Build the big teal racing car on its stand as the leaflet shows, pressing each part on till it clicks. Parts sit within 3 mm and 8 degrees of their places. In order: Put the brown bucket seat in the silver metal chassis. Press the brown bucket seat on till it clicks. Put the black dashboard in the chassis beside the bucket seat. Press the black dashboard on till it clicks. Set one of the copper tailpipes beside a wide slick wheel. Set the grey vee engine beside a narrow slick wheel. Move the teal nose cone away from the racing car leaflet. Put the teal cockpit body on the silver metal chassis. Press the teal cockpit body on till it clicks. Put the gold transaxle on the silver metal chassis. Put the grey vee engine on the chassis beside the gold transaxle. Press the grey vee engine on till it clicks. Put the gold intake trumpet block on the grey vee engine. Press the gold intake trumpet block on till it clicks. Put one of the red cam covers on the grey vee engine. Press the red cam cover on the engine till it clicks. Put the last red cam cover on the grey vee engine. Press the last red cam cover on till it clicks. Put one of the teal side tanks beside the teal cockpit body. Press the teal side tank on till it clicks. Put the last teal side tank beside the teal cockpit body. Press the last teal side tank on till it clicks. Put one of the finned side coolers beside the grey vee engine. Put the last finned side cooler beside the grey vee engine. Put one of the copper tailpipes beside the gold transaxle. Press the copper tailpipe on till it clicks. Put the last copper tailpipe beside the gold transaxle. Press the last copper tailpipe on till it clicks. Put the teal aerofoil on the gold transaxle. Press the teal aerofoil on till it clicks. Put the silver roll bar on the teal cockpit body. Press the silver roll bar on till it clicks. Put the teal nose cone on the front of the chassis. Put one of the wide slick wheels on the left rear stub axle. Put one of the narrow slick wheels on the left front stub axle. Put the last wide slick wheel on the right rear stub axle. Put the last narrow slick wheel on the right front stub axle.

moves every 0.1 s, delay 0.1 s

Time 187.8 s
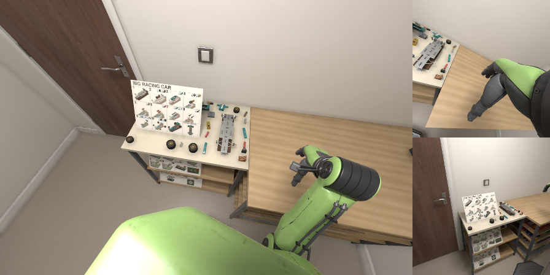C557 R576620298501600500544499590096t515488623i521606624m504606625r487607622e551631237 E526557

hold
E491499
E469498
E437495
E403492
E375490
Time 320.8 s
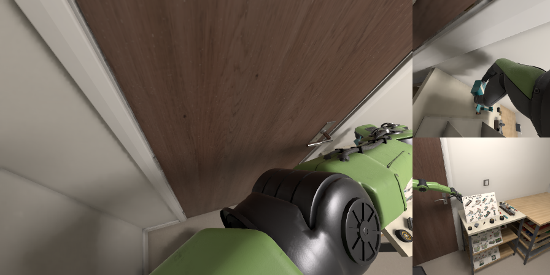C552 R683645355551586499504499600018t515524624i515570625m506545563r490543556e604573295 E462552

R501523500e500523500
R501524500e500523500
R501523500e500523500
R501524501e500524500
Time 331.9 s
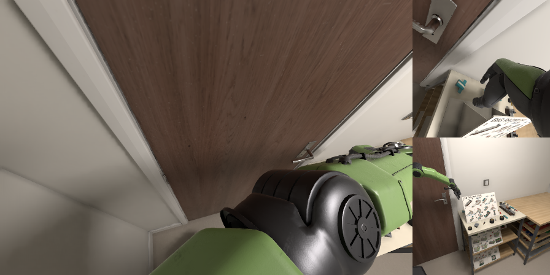C552 R672664333522597489510509599027t515518625i515576625m506544574r490540566e607578285 E462552

R470530471500505518500
R469528472500506518500
R467527472499506518500
R465525473499506518500
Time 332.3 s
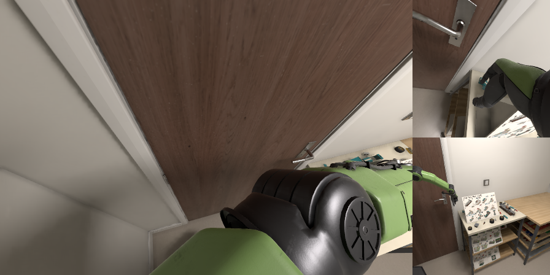C552 R658676321495599487515513598027t515518625i515576625m506544574r490540566e607583278 E462552

R465522474500505518500
R464520475500505518500
R463519475499505518500
R461517477499506518500
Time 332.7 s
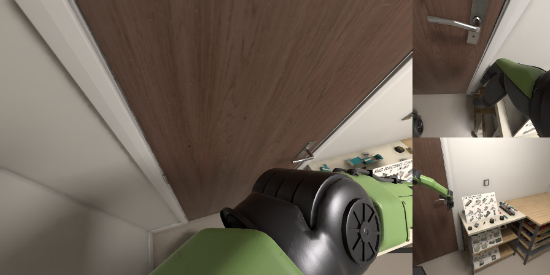C552 R642685311469594488518518597027t515518625i515576625m506544574r490540566e606589271 E462552

R461515477500506519500
R461513478500505519500
R461512479500505518500
R460510480499505518500
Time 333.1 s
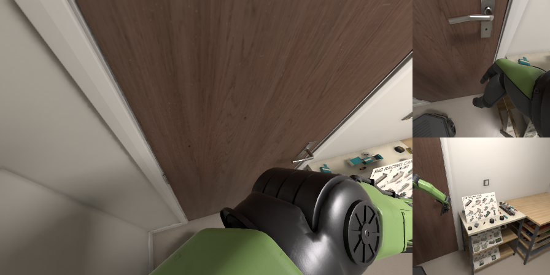C552 R625691302445583491520524595027t515518625i515576625m506544574r490540566e603594265 E462552

R460508481499505518500
R460506481500505518500
R460505482500505518500
R460503483500505518500
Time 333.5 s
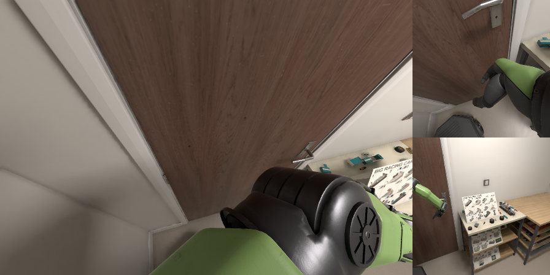C552 R608693294425566495520530593027t515518625i515576625m506544574r490540566e600600258 E462552

R460501483500505519500
R461500484500505519500
R461498485500504518500
R462496486500504518500
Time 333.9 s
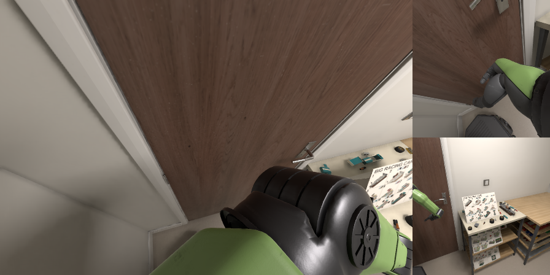C552 R591693288410543501518535592027t515518625i515576625m506544574r490540566e595605252 E462552

R463495486500504518500
R464494486500504518500
R468493488500503516500
R474493491500502513500
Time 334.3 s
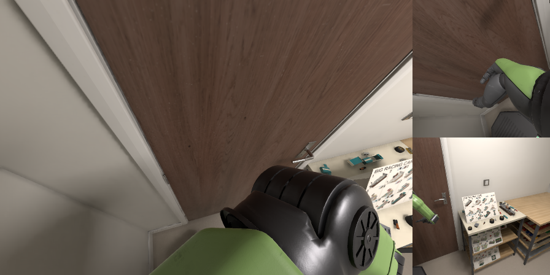C552 R576690282402519506513539591027t515518625i515576625m506544574r490540566e590610247 E462552

R481495494500502510500
R487496495500501507500
R493497498500501504500
hold
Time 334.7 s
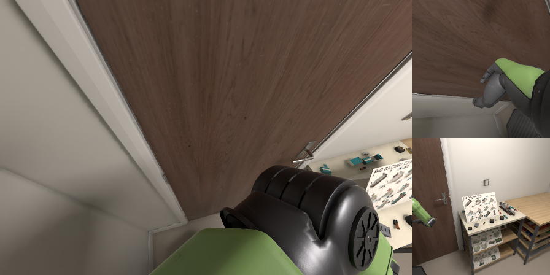C552 R570688280401508508511541591027t515518625i515576625m506544574r490540566e588611244 E462552

R499500500500500500500
hold
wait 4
R501500500
hold
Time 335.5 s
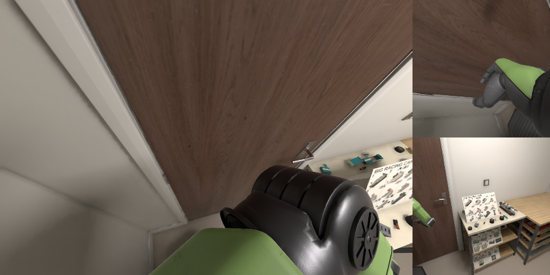C552 R570688280401509508511541591027t515518625i515576625m506544574r490540566e588611244 E462552

hold
hold
B499500501
B497500503
B493500505
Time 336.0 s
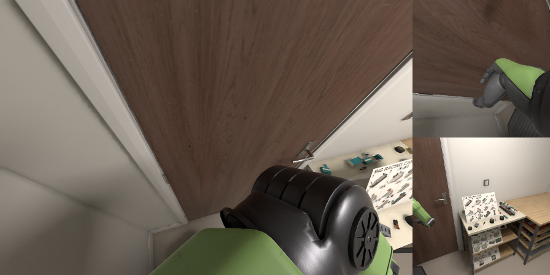C552 R570688280401509508511541591027t515518625i515576625m506544574r490540566e588611244 E462552

B489500508
B484500511
B480500514
B477500516
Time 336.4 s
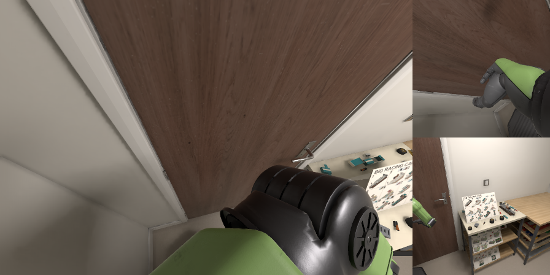C552 R570688280401509508511541591027t515518625i515576625m506544574r490540566e588611244 E462552

B473500519
B469499522
R500500500 B465499525
B462499526
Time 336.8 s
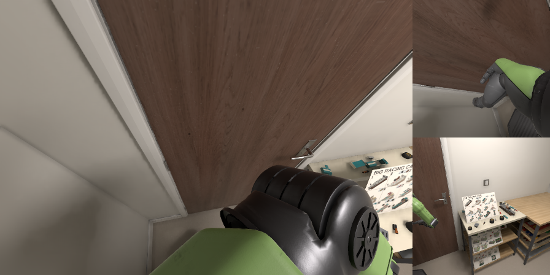C552 R570688280401509508511541591027t515518625i515576625m506544574r490540566e589611244 E462552

B459499527
B455499530
B452499532
B449498535
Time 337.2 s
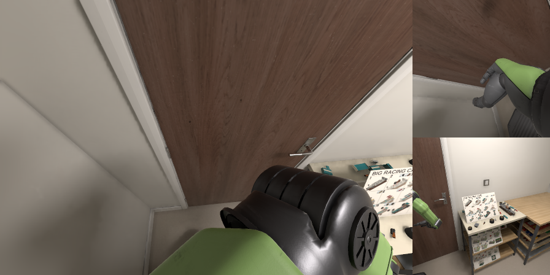C552 R570688280401509508511541591027t515518625i515576625m506544574r490540566e589611244 E462552

B445498538
B443498539
B440498539
R500500500 B438497542
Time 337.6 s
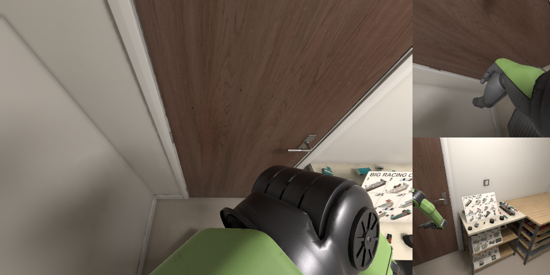C552 R570688280401509508511541591027t515518625i515576625m506544574r490540566e588611245 E462552

B434497544
B433497545
B430497546
B429497548
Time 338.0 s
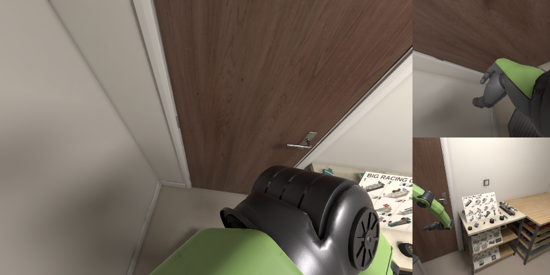C552 R570688280401509508511541591027t515518625i515576625m506544574r490540566e589611244 E462552

B428496549
B426496550
B424496550
B423496550
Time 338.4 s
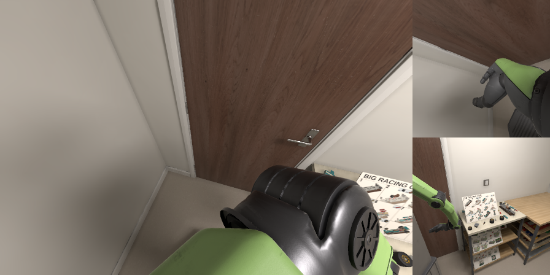C552 R570688280401509508511541591027t515518625i515576625m506544574r490540566e589611244 E462552

B422496552
B421496552
B420496553
B420496554
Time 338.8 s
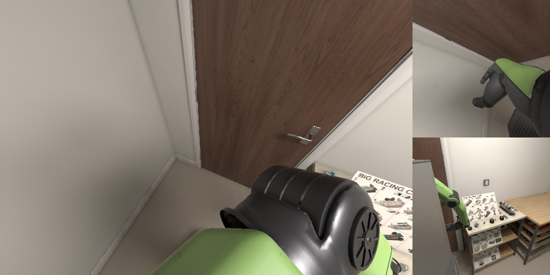C552 R570688280401509508511541591027t515518625i515576625m506544574r490540566e589611245 E462552

B421496554
B421496554
B421496553
B421496553
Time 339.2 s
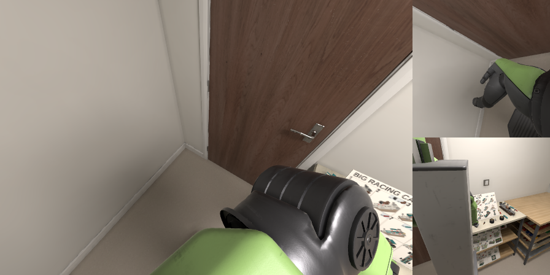C552 R570688280401509508511541591027t515518625i515576625m506544574r490540566e589611245 E462552

B422496552
B423496552
B424496551
B425496550
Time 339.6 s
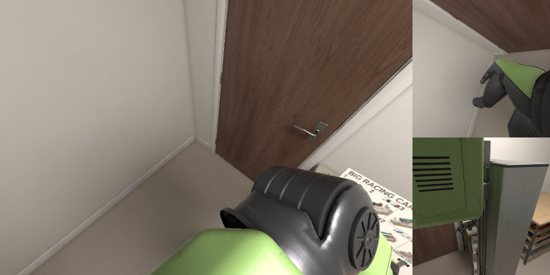C552 R570688281401508508511540591027t515518625i515576625m506544574r490540566e588611245 E462552

B426496549
B428496548
B430496546
B431496545
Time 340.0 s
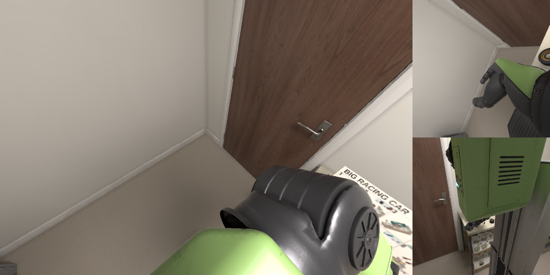C552 R570688281401508508511540591027t515518625i515576625m506544574r490540566e588611245 E462552

B434497543
B436497540
B439497539
B442497538
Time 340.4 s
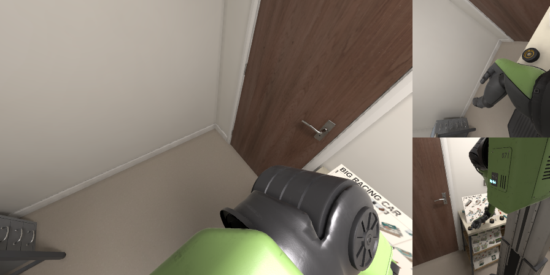C552 R570688281401508508511540591027t515518625i515576625m506544574r490540566e588611245 E462552

B444498535
B447498532
R500500500 B450498530
B453498529
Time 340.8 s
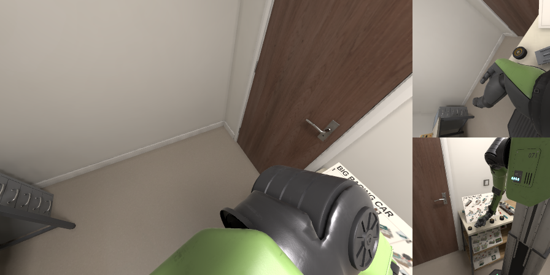C552 R570688281401508508511540591027t515518625i515576625m506544574r490540566e588611245 E462552

B457499525
B460499523
B464499521
B467499520
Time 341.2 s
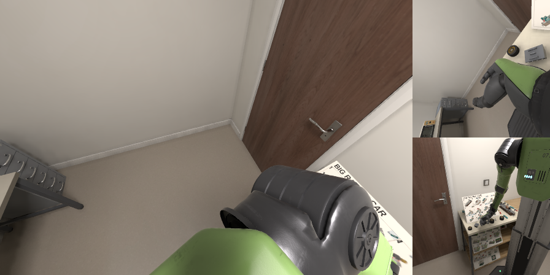C552 R570688280401508508511541591027t515518625i515576625m506544574r490540566e588611245 E462552

B471500516
R500500500 B475500513
B479500511
B483500511
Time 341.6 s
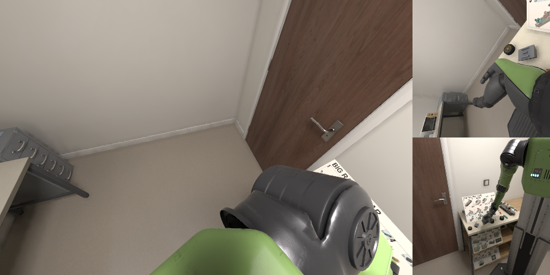C552 R570688280401508508511540591027t515518625i515576625m506544574r490540566e588611245 E462552

B486500509
B490500507
B494500505
B498500502
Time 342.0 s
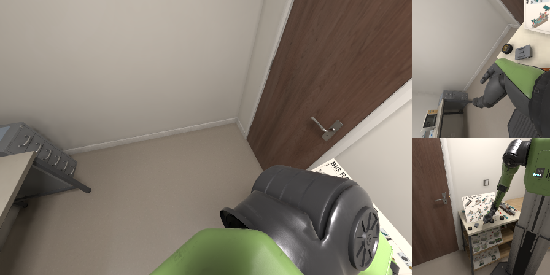C552 R570688280401508508511540591027t515518625i515576625m506544574r490540566e588611245 E462552

B500500497
B502500489
B502500479
B503500469
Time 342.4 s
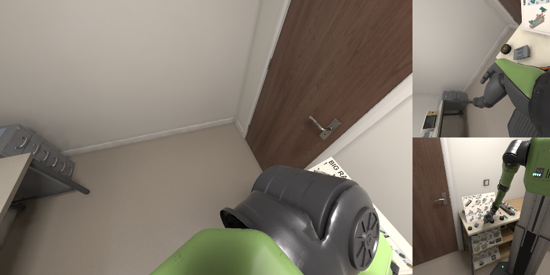C552 R570688280401509508511541591027t515518625i515576625m506544574r490540566e588611244 E462552

B503500460
B504500453
B504500446
R500500499 B505500439
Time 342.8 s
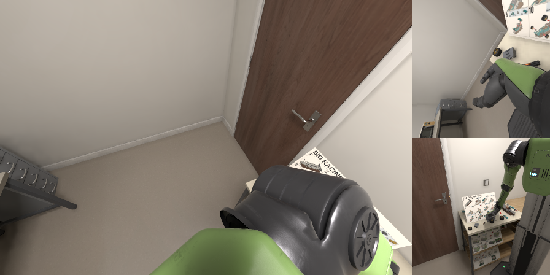C552 R570688280401509508511541591027t515518625i515576625m506544574r490540566e588611244 E462552

B505500432
B506500428
B506500423
B506500419
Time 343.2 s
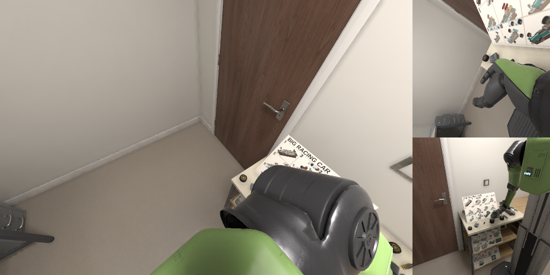C552 R570688280401509508511541591027t515518625i515576625m506544574r490540566e588611244 E462552

B506500416
B507499415
B507499414
R500500500500501500500 B507499415
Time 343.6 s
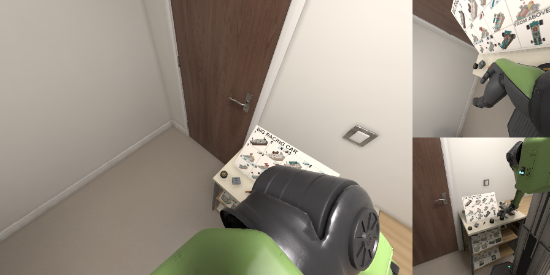C552 R570688280401509508511541591027t515518625i515576625m506544574r490540566e588611244 E462552

B507499415
B506499417
R500500500 B506499420
B506499423
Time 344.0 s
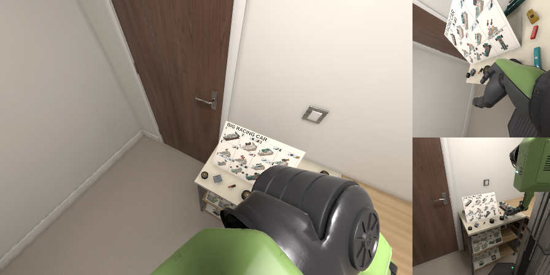C552 R571688280401508508511541591027t515518625i515576625m506544574r490540566e588612245 E462552

R500500500500500500500 B506499428
B505499434
B504499439
B504500445
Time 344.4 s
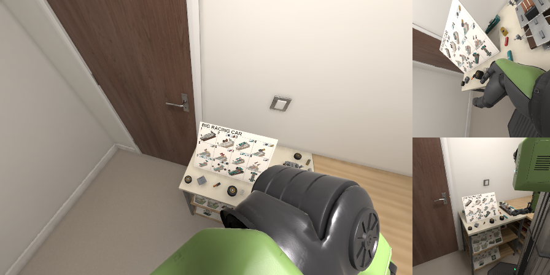C552 R571688280401508508511541591027t515518625i515576625m506544574r490540566e588612245 E462552

B504500453
R499500500 B503500461
B502500469
B501500478
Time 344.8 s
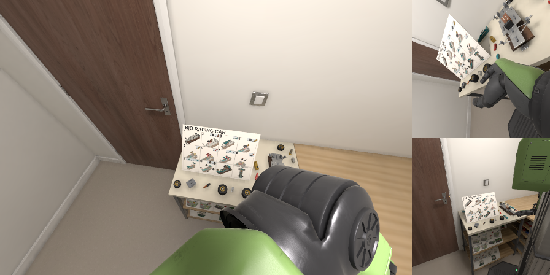C552 R570688280401508508511541591027t515518625i515576625m506544574r490540566e588612245 E462552

R500499500 B501500487
hold
R499499501
hold
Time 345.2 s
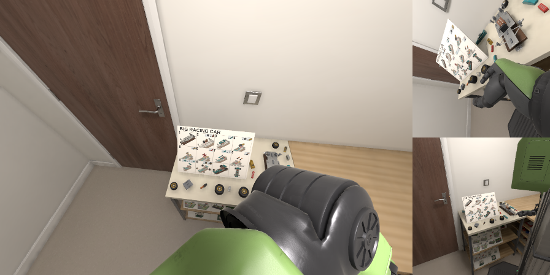C552 R570688280401508508511541591027t515518625i515576625m506544574r490540566e588611245 E462552

hold
hold
R505498512500499499500
R510495525500497497500
R515491540500495496500
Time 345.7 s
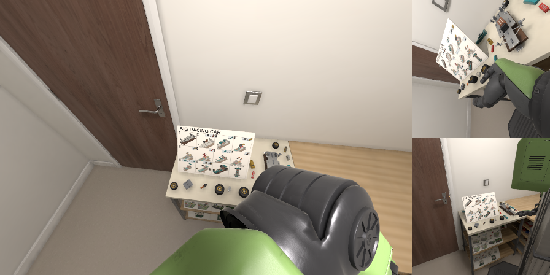C552 R572687284401509507510540591027t515518625i515576625m506544574r490540566e590610248 E462552

R518488549499495495500
R517486554499495494500
R515484554499495493500
R511482554500495493500
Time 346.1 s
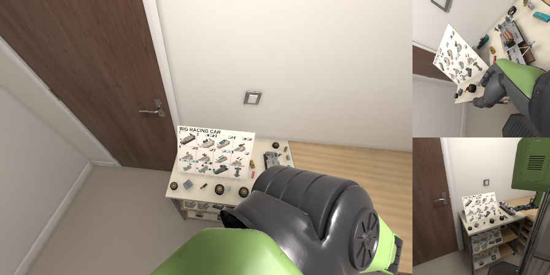C552 R578682303401517499506541591027t515518625i515576625m506544574r490540566e597604260 E462552

R509480554500495494500
R507478554500495494500
R504477553500496493500
R502476553501496493500
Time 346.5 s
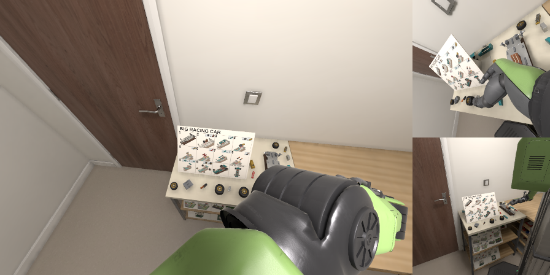C552 R582674325404526492503541591027t515518625i515576625m506544574r490540566e601595274 E462552

R499475552501496493500
R496473551501496493500
R493472550501497493500
R490471550501497493500
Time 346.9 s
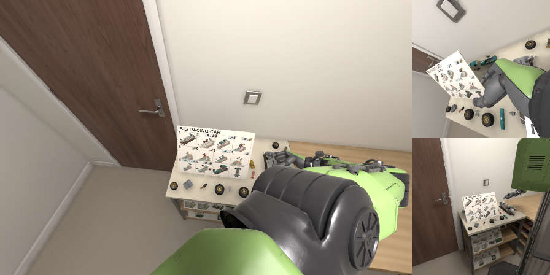C552 R581663346408536486501539592027t515518625i515576625m506544574r490540566e603585288 E462552

R488469549501497493500
R485468547501497493500
R482468545502497493500
R479467543502497493500
